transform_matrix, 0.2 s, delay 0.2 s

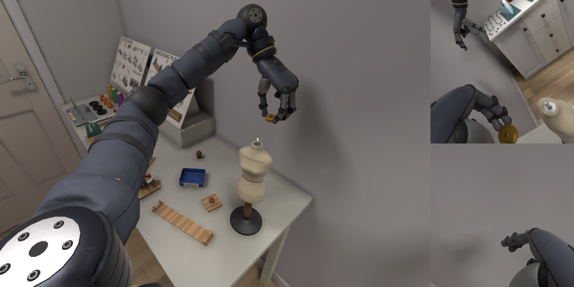R 561 -170 1130, 0 0 -100, 100 0 0, 96, tips 15 -12 123, 24 105 124, 6 106 125, -10 40 66, -21 39 59. L 549 295 1171, 0 0 -100, 3 100 0, 22, tips 15 -26 124, 24 -63 125, 6 -63 125, -10 -42 56, -22 -42 51. Base. Head 45 37. Camera 112 61 1438, 56 57 -60, 71 -71 0
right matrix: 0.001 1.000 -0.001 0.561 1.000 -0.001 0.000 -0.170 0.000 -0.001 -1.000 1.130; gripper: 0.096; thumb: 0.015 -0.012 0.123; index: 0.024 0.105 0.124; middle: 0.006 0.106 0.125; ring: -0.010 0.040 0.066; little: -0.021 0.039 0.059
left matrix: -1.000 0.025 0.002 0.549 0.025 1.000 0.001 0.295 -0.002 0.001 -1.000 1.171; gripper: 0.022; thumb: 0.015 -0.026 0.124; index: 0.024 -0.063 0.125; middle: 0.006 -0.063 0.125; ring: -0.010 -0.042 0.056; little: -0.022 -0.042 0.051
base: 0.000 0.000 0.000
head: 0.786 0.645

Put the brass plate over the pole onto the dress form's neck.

right matrix: 0.000 1.000 -0.001 0.561 1.000 0.000 0.001 -0.170 0.001 -0.001 -1.000 1.130; middle: 0.005 0.106 0.125; ring: -0.010 0.041 0.066
left matrix: -1.000 0.025 0.000 0.491 0.025 1.000 0.002 0.285 0.000 0.002 -1.000 1.188; gripper: 0.007; thumb: 0.016 -0.039 0.121; index: 0.022 -0.057 0.124; middle: 0.006 -0.058 0.123; ring: -0.011 -0.042 0.056; little: -0.021 -0.041 0.052
